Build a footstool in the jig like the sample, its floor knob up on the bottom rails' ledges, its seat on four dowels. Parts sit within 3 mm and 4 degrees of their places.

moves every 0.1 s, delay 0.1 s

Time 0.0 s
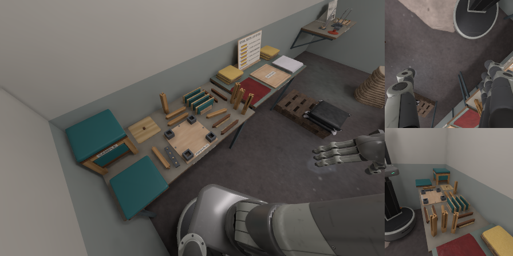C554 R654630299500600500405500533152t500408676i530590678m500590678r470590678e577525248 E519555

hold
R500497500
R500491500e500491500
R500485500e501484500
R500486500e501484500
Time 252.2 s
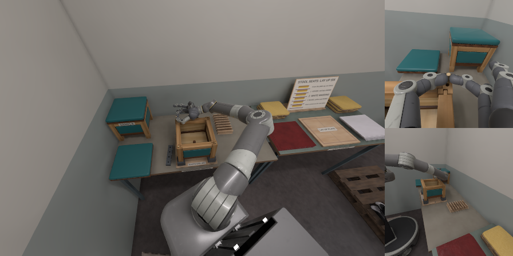C549 R472675431405531495495499600002t500486658i530598675m500511661r470598675e578612354 E468549

Rt500510493i500493503m500483489r500493503
R500499500t500509494i500496502m500485490r500496501
R500500500i500499501r500499500
R500503500499500502500i500502499
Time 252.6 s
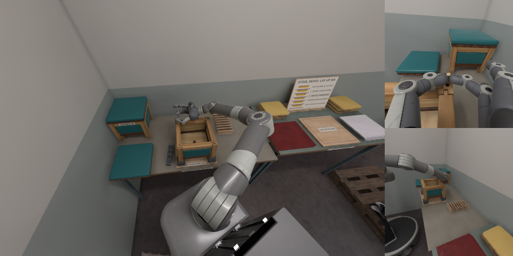C549 R472675431405531496495499600002t500486658i530592677m500511661r470592677e578612354 E468549

R499507499499500504500
R499507500499500503500
R500505500r500502499
R500503500
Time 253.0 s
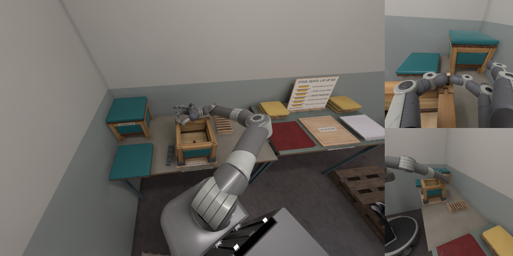C549 R472677431404527495495500600002t500486658i530594676m500511661r470593677e578616354 E468549

R500503499
hold
hold
hold
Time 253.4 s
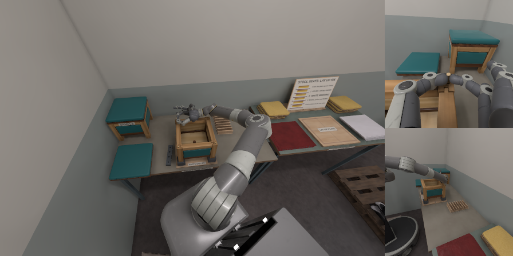C549 R472678431404527495495500600002t500486658i530594676m500511661r470594676e578617354 E468549

R499501500
hold
R500502500
R500503500
R500504500
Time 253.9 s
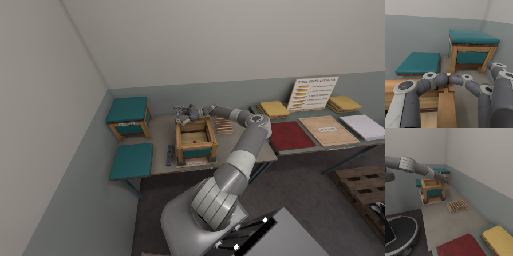C549 R472679431404527495495500600002t500486658i530594676m500511661r470594676e578617355 E468549

R500504500
R500503500
R500502500
hold
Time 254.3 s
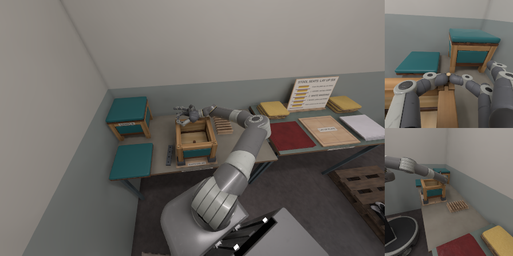C549 R472680431404527495495500600002t500486658i530594676m500511661r470594676e578618355 E468549

hold
hold
Rt500505497m500492495
Rt500499500m500499500
R500499500t500498500m500501500
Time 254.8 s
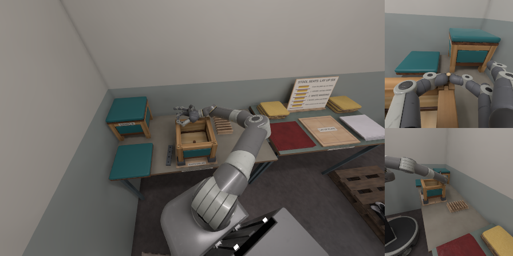C549 R472681431404527495495500600002t500486659i530594676m500511661r470594676e578618355 E468549

Rt500497500m500503500
Rt500496500m500505500
Rt500492500i500509496m500509500r500509496
Ri500516491m500508499r500516491
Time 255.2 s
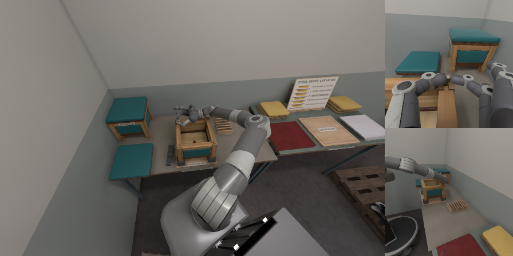C549 R472680431404527495495500600011t500482659i530595676m500516661r470596675e578618355 E468549

R500498500t500495499i500517491m500505499r500517491
R500491500i500516490r500516490
R499482499500500498500i500513491r500513491
R497476498501499487500i500512491r500512491e500466497
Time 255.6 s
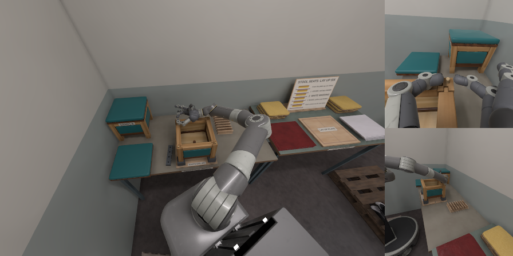C549 R472677431404528495495501600020t500477657i530615664m500520660r470616664e578614354 E468549

R494474497502499475500i500509493e493445497
R490475494503499468500t500500501r500505496e480431499
R487477492503498465500e467429500
R484479491503498464500e456434501
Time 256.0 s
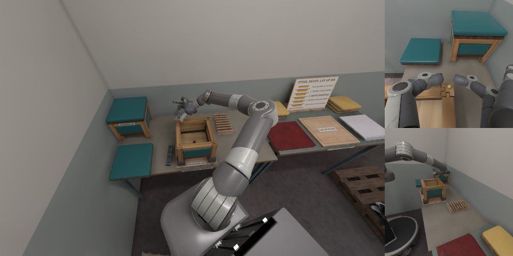C549 R468667428425566495494500600021t500477658i530624657m500521660r470624657e570588354 E468549

R481481490503498464500e447442502
R480485488503498465500e436447501
R479489488503499467500e429454500
R479491488503499469500e432469501
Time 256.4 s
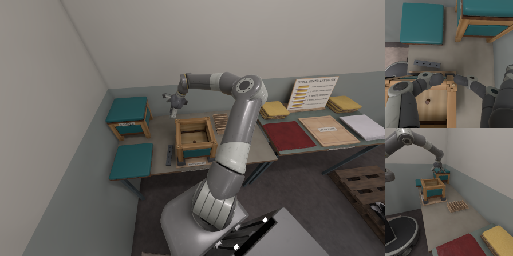C549 R461661424467594498492500600021t500477658i530625657m500521660r470625657e545565354 E468549

R482493489503498472500e441483502
R486496491502499477500
R491499494501499486500
R496500497
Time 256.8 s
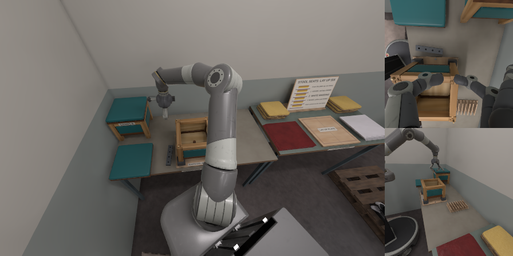C549 R456659420499600500490499600021t500477658i530625657m500521660r470625657e525560354 E468549

hold
hold
hold
hold
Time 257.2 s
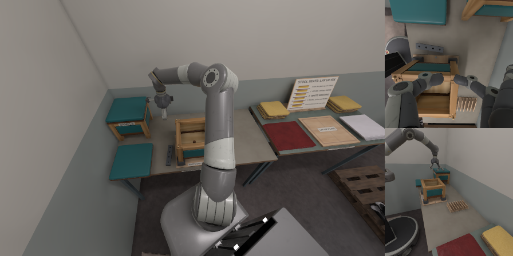C549 R455659420500600500490500599021t500477658i530625657m500521660r470625657e524560354 E468549

hold
R500501500
hold
hold
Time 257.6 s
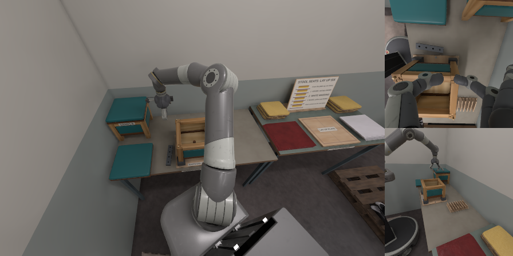C549 R455659420500600500490500599021t500477658i530625657m500521660r470625657e524560355 E468549

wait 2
Rt500495505i500497502m500506505r500497502
Rt500477517i500487509m500524516r500488509
Rt500454521i500477516m500550520r500479515
Rt500442514i500472517m500558513r500472517
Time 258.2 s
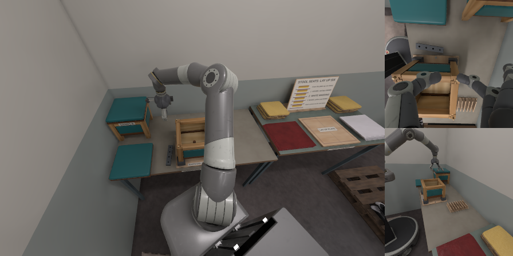C549 R455659420500600500490500599062t500458674i530613666m500544676r470614665e524560355 E468549

Rt500451503i500477513m500541503r500476513
Rt500469496r500485507
Rt500485496m500511497
hold
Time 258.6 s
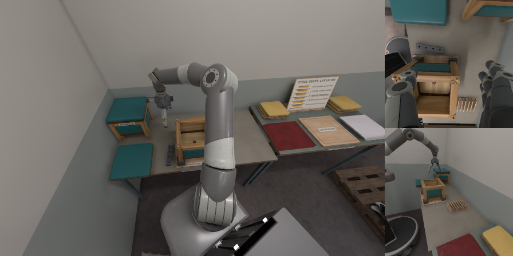C549 R455659420500600500490500599152t500409676i530591678m500587679r470591678e524560355 E468549

R500500499
R497503495
R493506490499500500500
R486511484498500499500
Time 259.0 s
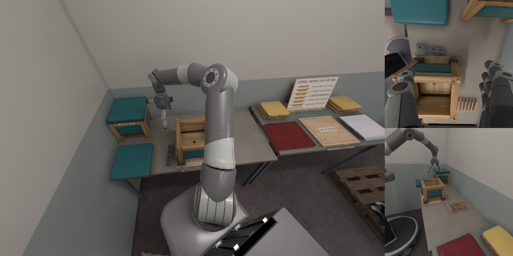C549 R454661417500600500490500599152t500407676i530591678m500590678r470591678e523560355 E468549

R480516478497501499500
R471521473496500500500
R464526469495500500500e481515511
R458528469495500500500e475520513
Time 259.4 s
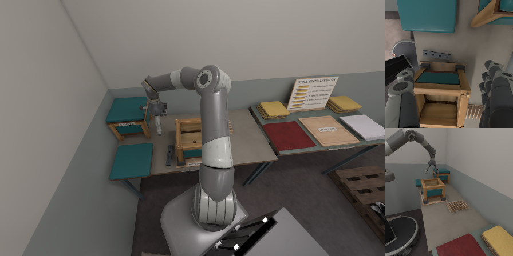C549 R439672404501600493490508599152t500407676i530590678m500590678r470591678e516564358 E468549

R455528473495500500500e469522512
R453528477495500500500e465526511
R451527480495500500500e462529510
R450527484496499500500e458532507
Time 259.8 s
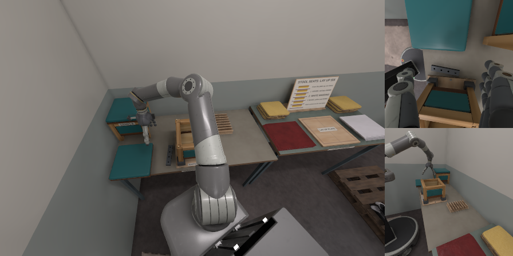C549 R418684394502599485490516598152t500407676i530590678m500590678r470591678e500576362 E468549

R449526488496499500500e456535504
R448527491496500500500e453541501
R449530495496500500500
R455535497497500500500
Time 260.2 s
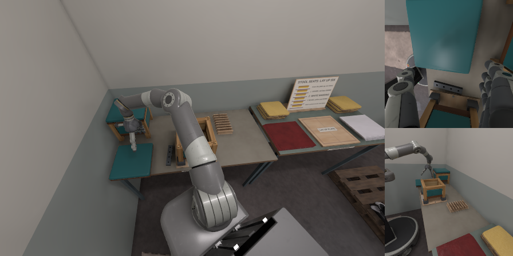C549 R399695391503598478490522597152t500407676i530590678m500590678r470591678e479594363 E468549

R461538499498500501500
R474536500
R487530501500500501500
R496517502
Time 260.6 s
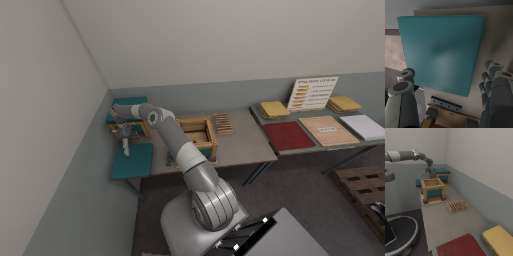C549 R386711390503597475490525596152t500407676i530590678m500590678r470591678e464612358 E468549

hold
hold
hold
R500500500
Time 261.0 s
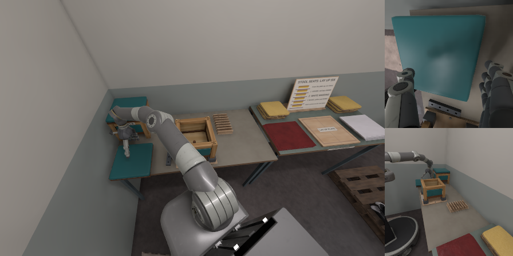C549 R386711391502597476490524596152t500407676i530590678m500590678r470591678e464612358 E468549

R500503500
R501508499
R501515499
R501519500
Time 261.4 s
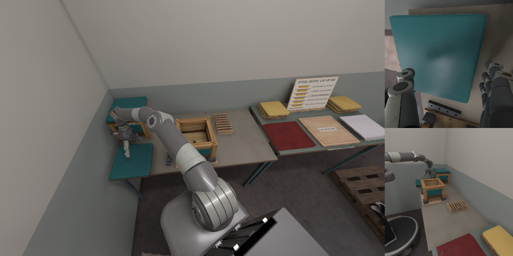C549 R386716390502597476490524596152t500407676i530590678m500590678r470591678e464614358 E468549

R501519499
R501517494
R501512488
R502506483e508493506
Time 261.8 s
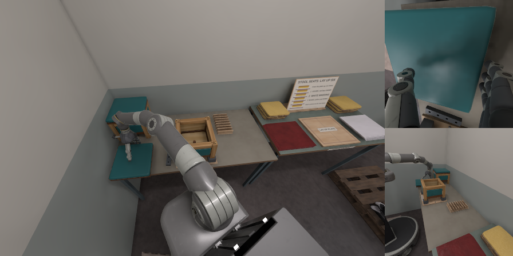C549 R387722388502597476490524597152t500407676i530591678m500591678r470591678e464617358 E468549

R502501480i500499500e511490507
R502500480m500498501
R502500485499499500500r500498501
R501499492i500498501
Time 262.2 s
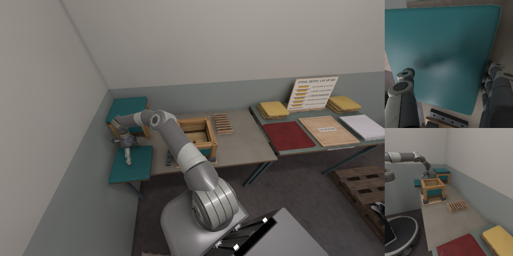C549 R388723380502597476489524597152t500407676i530592677m500592677r470592677e467613360 E468549

Ri500497501r500497501
Rm500497501
Ri500497501m500497502r500497501
R500500499
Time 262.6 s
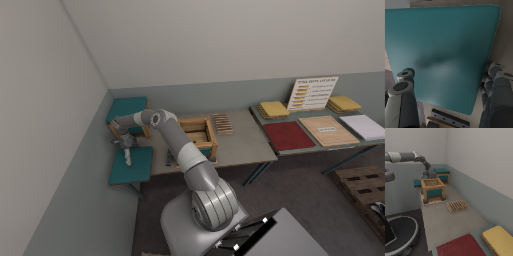C549 R388723380502597476489524596152t500407676i530591678m500591678r470591678e468613360 E468549

Rr500498501
R500498500t500505500m500498501
R500488502t500512500i500499500m500499500r500499500
R499479502501500500500
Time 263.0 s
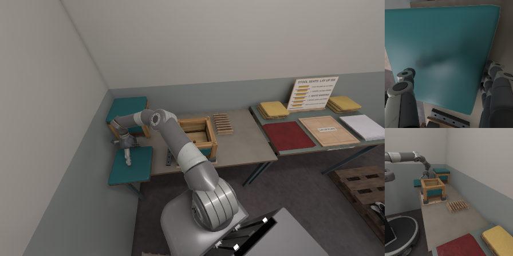C549 R388721380503597476489524596152t500412677i530590678m500590679r470590678e468612360 E468549

R500480494507500500500t500510499
R502486485513500501500t500508499
R503489479516500502500t500507499
R503490478517500502500t500506500e504460491
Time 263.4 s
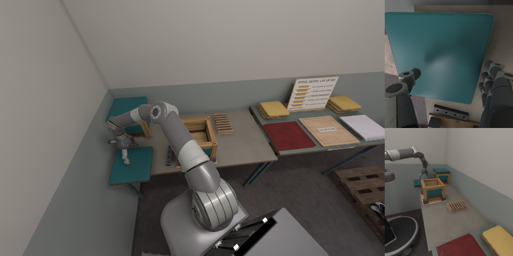C549 R388713374501600496489504599142t500425676i530590678m500590678r470590678e471596359 E468549

R503491475519500502500t500505500e495457481
R503491471521500502500t500504500e483452468
R504491469523500502500t500504500e475454458
R504491468524500503500e470462452
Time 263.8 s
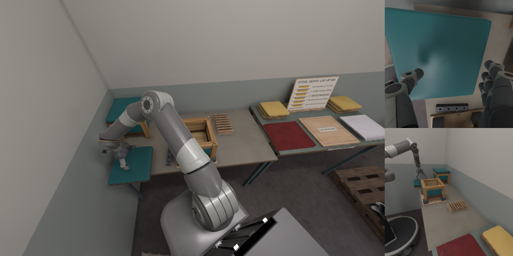C549 R389710364498597524489476596138t500429676i530590678m500590678r470590678e465577347 E468549

R504492468524500503500t500502500e467472448
R504491468525500502500e466484451
R503492468526500502500t500501500e466498456
R503493468526501503500t500499500e463507454
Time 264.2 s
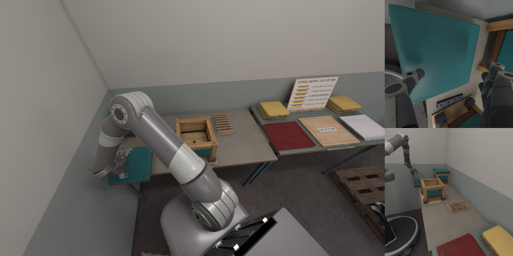C549 R391706349493579561491439578136t500431676i530590678m500590678r470590678e451569326 E468549

R503495468526501503500t500495502i500496502m500497501r500496502
R502495468527500503500t500493500i500496500m500497500r500496500
R503499468527500502500t500502500i500488500m500489500r500488500
R503503469527501502500t500504499i500490499m500490499
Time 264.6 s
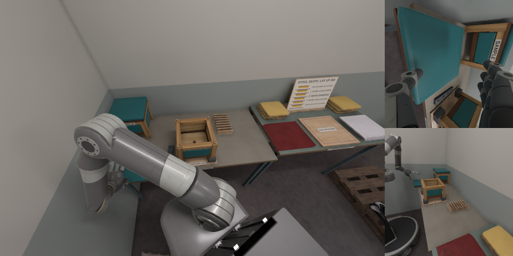C549 R393704338490554583494416554135t500426676i530584679m500585679r470583679e435577302 E468549

R503505469527501503500t500503499i500489499m500490499r500490499e468549437
R503513469526501503500t500501500i500489500m500490500r500489500e474559439
R504524471525501503500t500501500i500488500m500489500r500489500
R504530472524500502500t500503500i500488500m500489500r500488500
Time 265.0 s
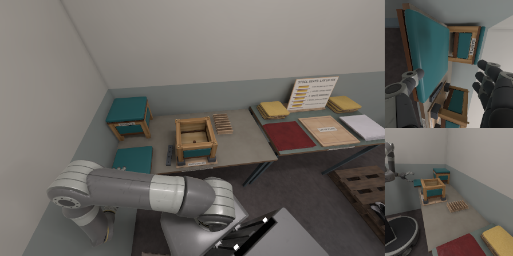C549 R394710324489515598499401515116t500430676i530567678m500569679r470568678e423600276 E468549

R503539478518500502500t500505500i500488500m500489500r500489500e497576445
R503550487511500501500t500506500i500488500m500489500r500488500e504574464
R502548495506500500500t500507500i500488500m500489500r500488500e506562485
R501537498t500508500i500495500m500489500r500489500
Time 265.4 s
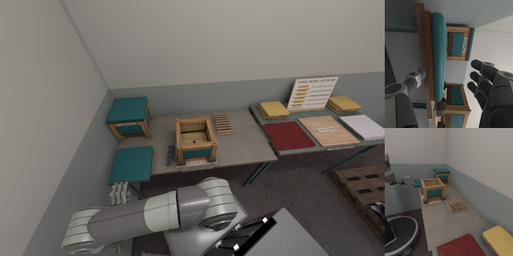C549 R395727319489500599500400500100t500435676i530555678m500558678r470555678e424632259 E468549

R501521500t500508500i500495500m500496500r500495500
Rt500509500i500496500m500495500r500496500
R500501500t500510500m500496500
Rt500506500i500496500m500495500r500495500
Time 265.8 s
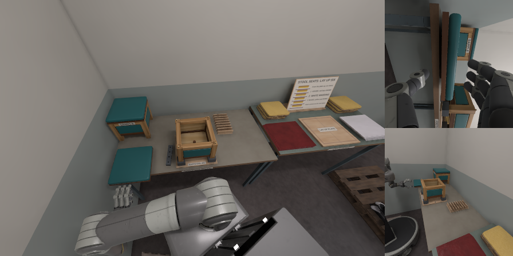C549 R395733318489500599500400500081t500446676i530549678m500550678r470549678e425637259 E468549

Rt500500499i500499500m500499500r500499500
R500500501t500502500i500498500m500498500r500498500
R499500511t500501500i500499500m500499500
R498499524499500500500t500509500i500491500m500491500r500491500
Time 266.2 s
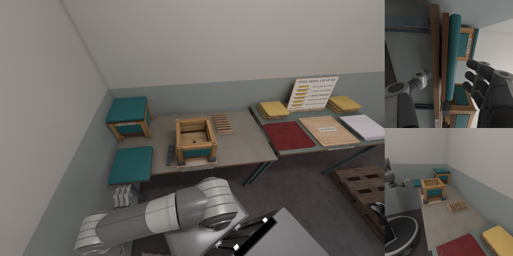C549 R394733320489500599500400500078t500447676i530548678m500548678r470547678e424637261 E468549

R498498532t500512500i500488500m500488500r500488500
R497499532t500512500i500488500m500488500r500488500
R497500526t500512500i500488500m500487500r500488500
R498500520t500512500i500488500m500487500r500488500
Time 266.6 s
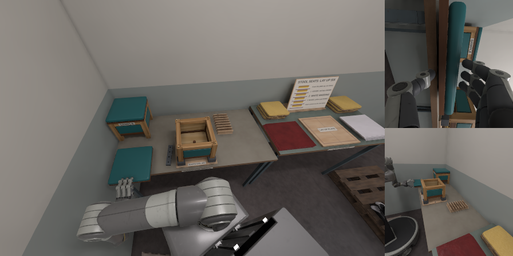C549 R393732333489501599500400500053t500459676i530535678m500535679r470534678e423636268 E468549

R499500512t500512500i500490500m500493500r500495500
R499500505t500506499i500499499m500498499
R500501502t500511497i500494498m500493498r500493498
Rt500522492i500488496m500486496r500486496
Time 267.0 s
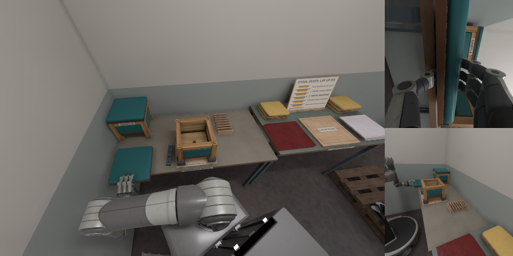C549 R393732337489501599500400500041t500467676i530531678m500530678r470530678e423636270 E468549

Rt500527489i500483495m500482494r500482494
Rm500483495
Rt500528489i500482495m500481494r500481494
Rm500481495r500481495
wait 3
R500493502495500500500
R500484504491500499500
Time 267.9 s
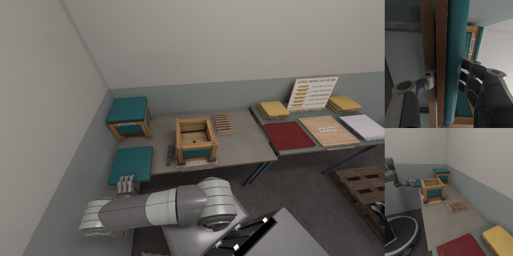C549 R393732337489501599500400501039t500467675i530529677m500529678r470529678e422633271 E468549

R499474507486500499500
R499468510483500498500e500430541
R499463513481500498500t500531489i500485496m500484495r500484495e507425547
R499462516480501498500
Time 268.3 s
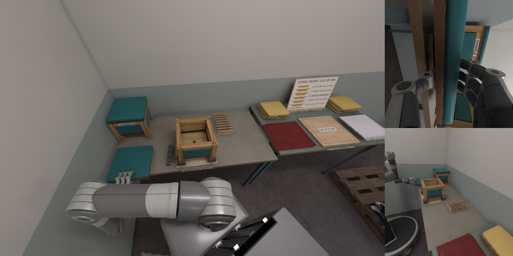C549 R392719340489525596497403525039t500466675i530528677m500528678r470527678e423606286 E468549

R498462518480501498500
R498462520481500498500
R498463523481500498500
R497465525480501498500
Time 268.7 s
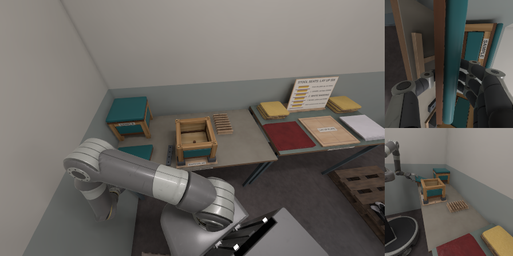C549 R392704349490551585494414551039t500466676i530528677m500528678r470527678e435578305 E468549

R497467527480501497500
R497468529481500498500
R496470531482500498500
R496472533482500498500
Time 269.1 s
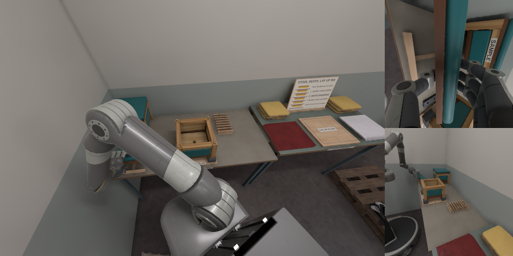C549 R390692361493573568492432573039t500466676i530528677m500528678r470528678e453562321 E469549

R496475535481500498500
R496478537481500498500e535497535
R496480538482501498500e530507536
R495483539482501498500e524514535
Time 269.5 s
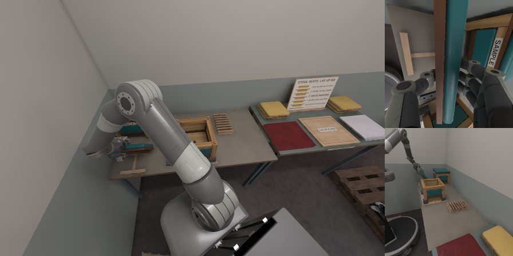C549 R389684374495588548490452587039t500466676i530528677m500528678r470528678e468560336 E468549

R495486540482500498500
R495489541482500499500
R495489539483500499500
R496488537484500498500
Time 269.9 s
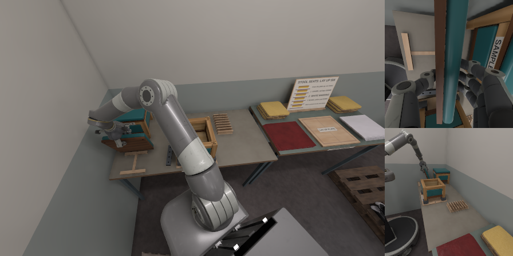C549 R387679391498598522489478597039t500466676i530528678m500528678r470528678e473571349 E468549

R496480531487500499500
R497469524490500500500
R499457514494500500500
R500449505
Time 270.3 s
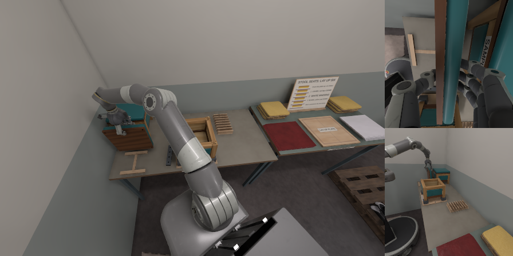C549 R386669402499600502489498599039t500466676i530528678m500528678r470528678e470580351 E468549

R502446499e500483491
R504445498501501500500e502482491
R513448500500504499500
R521451501500506499500
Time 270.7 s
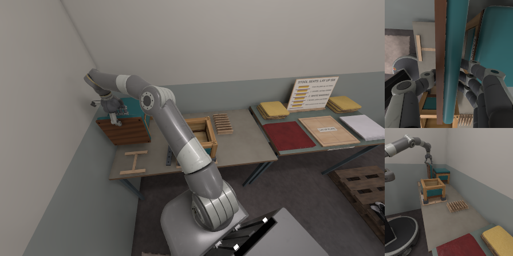C549 R387647403499600502490498599039t500466676i530528678m500528678r470528678e471572348 E468549

R530455501500508500500
R537460501500510500500
R543467501500512500500
R546472501500513499500e536471492
